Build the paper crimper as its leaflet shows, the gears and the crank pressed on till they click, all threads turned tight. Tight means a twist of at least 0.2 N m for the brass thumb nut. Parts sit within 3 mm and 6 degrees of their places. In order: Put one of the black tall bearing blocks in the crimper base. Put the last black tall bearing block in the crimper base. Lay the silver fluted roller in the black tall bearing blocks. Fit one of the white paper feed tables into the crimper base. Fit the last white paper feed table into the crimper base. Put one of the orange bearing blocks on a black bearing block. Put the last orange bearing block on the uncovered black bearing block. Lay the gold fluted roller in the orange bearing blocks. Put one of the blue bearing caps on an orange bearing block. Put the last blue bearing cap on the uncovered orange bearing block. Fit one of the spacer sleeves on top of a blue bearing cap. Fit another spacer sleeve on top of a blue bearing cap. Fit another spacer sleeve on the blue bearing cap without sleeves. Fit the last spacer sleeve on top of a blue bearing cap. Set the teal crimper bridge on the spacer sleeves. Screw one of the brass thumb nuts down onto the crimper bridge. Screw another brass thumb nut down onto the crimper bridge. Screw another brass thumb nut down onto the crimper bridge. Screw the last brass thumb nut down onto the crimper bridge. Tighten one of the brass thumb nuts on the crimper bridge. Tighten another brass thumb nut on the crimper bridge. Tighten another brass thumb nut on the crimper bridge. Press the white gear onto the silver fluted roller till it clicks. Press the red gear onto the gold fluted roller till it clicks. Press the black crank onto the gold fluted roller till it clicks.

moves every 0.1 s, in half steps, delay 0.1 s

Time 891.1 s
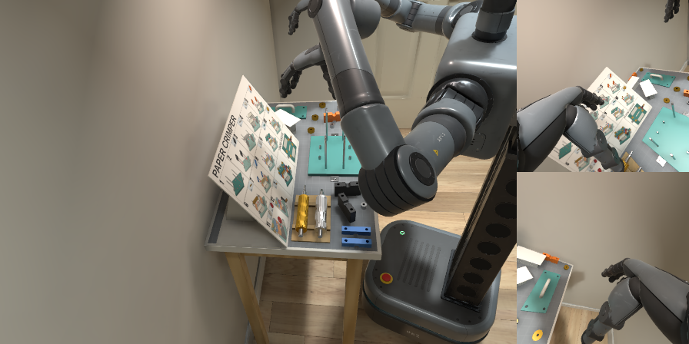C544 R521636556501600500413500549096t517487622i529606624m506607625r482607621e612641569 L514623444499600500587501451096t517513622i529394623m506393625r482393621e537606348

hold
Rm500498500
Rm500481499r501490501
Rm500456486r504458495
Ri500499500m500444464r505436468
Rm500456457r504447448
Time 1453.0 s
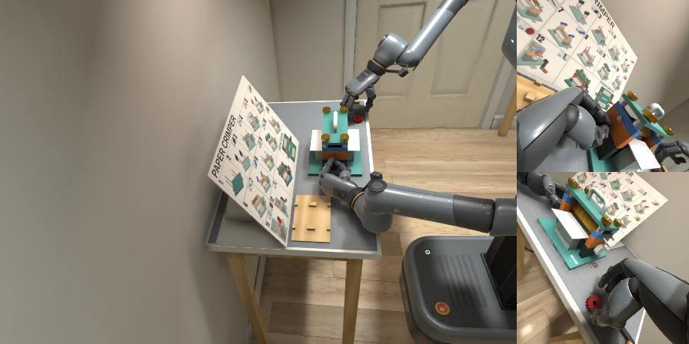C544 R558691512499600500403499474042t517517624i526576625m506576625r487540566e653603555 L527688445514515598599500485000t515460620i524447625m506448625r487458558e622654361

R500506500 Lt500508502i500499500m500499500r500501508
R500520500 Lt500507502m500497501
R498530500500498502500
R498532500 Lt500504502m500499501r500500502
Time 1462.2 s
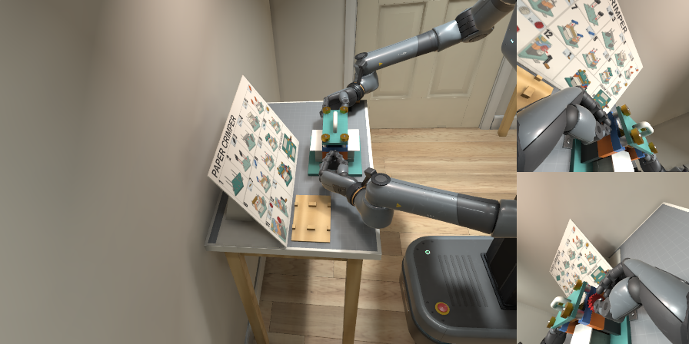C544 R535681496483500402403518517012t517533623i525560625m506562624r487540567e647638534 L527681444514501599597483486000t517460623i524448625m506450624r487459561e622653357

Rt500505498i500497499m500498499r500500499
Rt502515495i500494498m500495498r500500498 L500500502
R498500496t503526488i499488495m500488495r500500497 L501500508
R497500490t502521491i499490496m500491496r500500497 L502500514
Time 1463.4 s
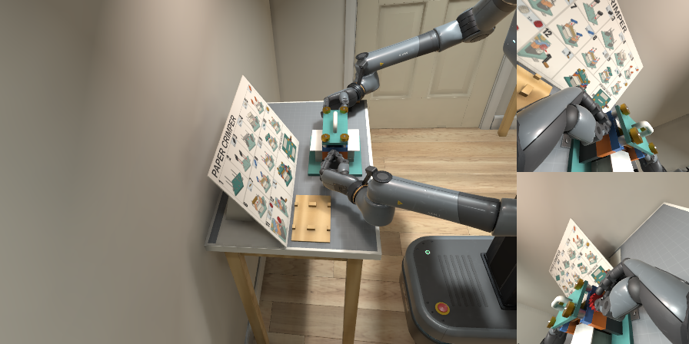C544 R535680495482501402403518518006t517536623i525559624m506559624r487540566e647638534 L527681446513501599598483487000t516458622i524451624m506455622r487458558e622654358

R496504502t500490503i500504501
Rt500496501i500497499 L495502507
Rt500505499i500495499m500497499 Lt504478490i499512494m500506496
Rt500506499m500495498 Lr500500501
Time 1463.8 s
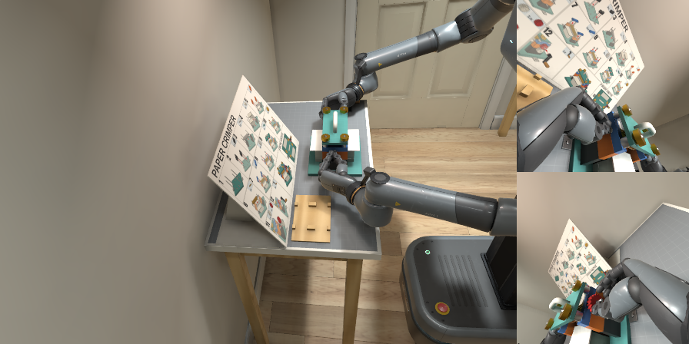C544 R535681496482501402403519518021t517527625i525564626m506565627r487540566e647638534 L526682446513501599598483487000t516457622i524451625m506455622r486458557e622654358

Rt500506499m500495498 Lt504477489m500507495
Rt501506499 Lt505473486i499516492m500510493
R500500502t501500498i500505499m500504499 L502498502t504478489i499513494m500508495r500499498
R502498504498498500500t501493499i501511500m500511499 L506496497500502500500t502486493i499509496m500504498
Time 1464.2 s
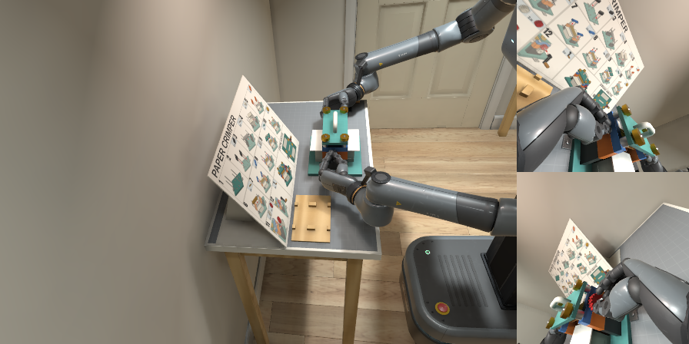C544 R535681495482501402403518518012t516532624i525560625m506561625r487540566e647638534 L526681445513501599598483488000t516456622i524449625m506453622r487458558e622654358

R505498506t501487498i501513500m500514499 L506496495t501494497i500504498m500499500
Rt500489500i501509500m500509500 L504498498500502500500t500502500i500500499m500496502r500499498
Rt500494500m500503500 Lt499502500i500499500r500501500
R500500500 Lr500501502
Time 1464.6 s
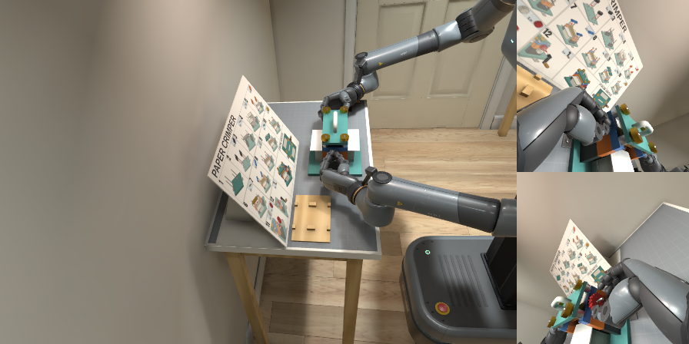C544 R536681496483500401403519517034t517522623i526572625m506574624r487540566e647638534 L527681445514501599598483486000t516457622i524448625m506451623r486457556e623654357

L498500498i500501500m500498501r500502504
Lr500501504
Lr500501503
R500500496
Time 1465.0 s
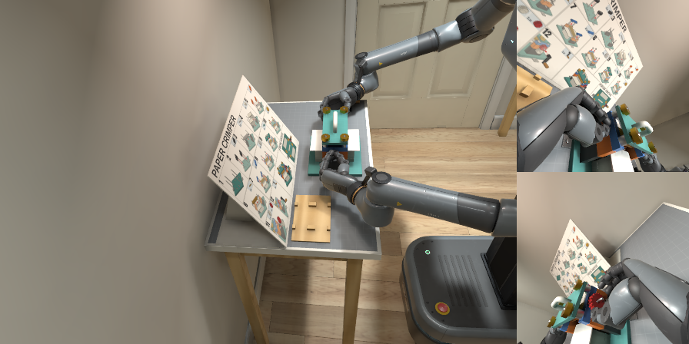C544 R536681496483500401403519517036t517520623i526573625m506573624r487540566e647638534 L527681445514501599598483486000t516459622i524447625m506449624r487458559e622653357

R499500490 Li500501500r500500501
R496500484 Lr500500501
R496500482 Li500502500m500501500
R496498486 Lt500499500
